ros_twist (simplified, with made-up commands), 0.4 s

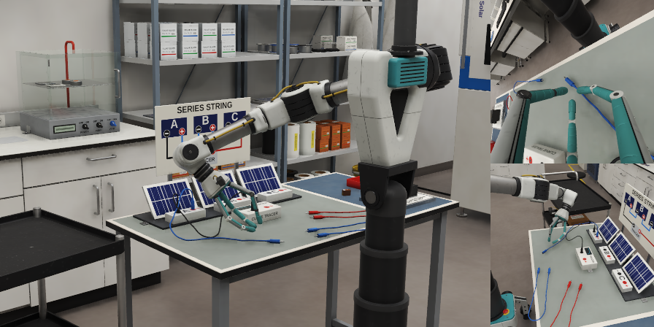R 443 26 55, -55 -44 -71, 56 43 -71, 22, tips 0 -17 199, 15 9 200, -15 9 200. Base. Camera -960 1460 687, 69 -69 -22, -70 -71 1

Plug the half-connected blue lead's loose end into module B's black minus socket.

twist: {linear: {x: -0.061, y: -0.047, z: -0.077}, angular: {x: 0.00, y: 0.00, z: 0.00}}
gripper: {position: 0.022}
thumb: {thumb_x: 0.000, thumb_y: 0.000, thumb_z: 0.000}
index: {index_x: 0.000, index_y: 0.000, index_z: 0.000}
middle: {middle_x: 0.000, middle_y: 0.000, middle_z: 0.000}
cmd_vel: {linear: {x: 0.000, y: 0.000}, angular: {z: 0.000}}
